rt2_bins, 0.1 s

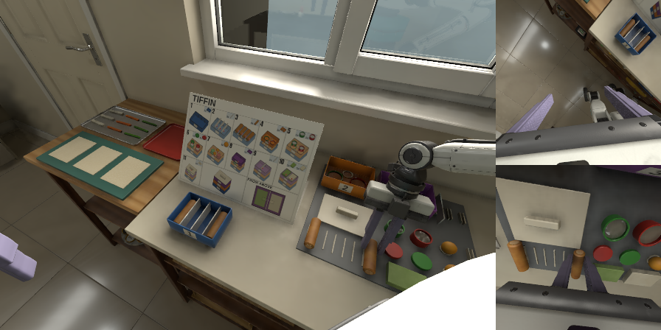R 259 -442 29, -24 29 -93, -77 -64 0, 28. L 362 251 295, 0 0 -100, 0 -100 0, 128. Base. Head -24 44. Camera 145 -33 585, 66 -29 -70, -41 -91 0

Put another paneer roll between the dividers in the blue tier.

0 128 128 127 128 128 128 199 128 128 128 128 128 128 0 128 128 128 128 128
